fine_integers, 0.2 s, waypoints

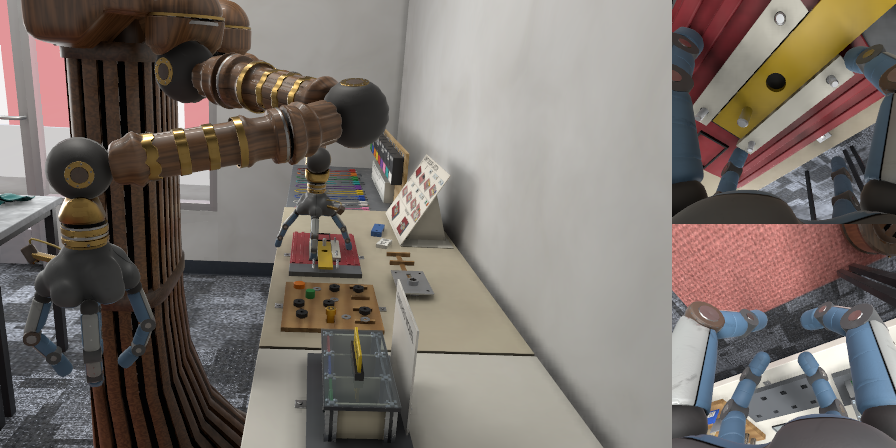R 48 -720 199, 0 0 -100, 94 34 0, 60, tips 0 -40 179, 40 0 179, 0 40 179, -40 0 179. L 366 295 40, -1 1 -100, 1 -100 -1, 165, tips 0 95 179, 116 0 177, 0 -89 179, -115 -1 177. Base. Camera 349 -1459 644, 5 96 -29, 100 -3 5
4771,-72029,19879,17995,25741,24,5984,0,-3983,17870,3959,3,17876,-1,3960,17875,-3967,2,17875,36649,29496,3955,-31318,-173,80,16452,0,9479,17869,11583,24,17687,-50,-8933,17889,-11536,-50,17695,0,0,0

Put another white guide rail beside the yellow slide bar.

4781,-72019,19879,17997,25744,32,5969,0,-3942,17904,3957,3,17937,-1,3958,17936,-3961,2,17936,36716,29444,3584,-31316,-184,67,14947,0,8084,18068,11547,24,17702,-30,-7228,17990,-11498,-49,17711,-2,9,2
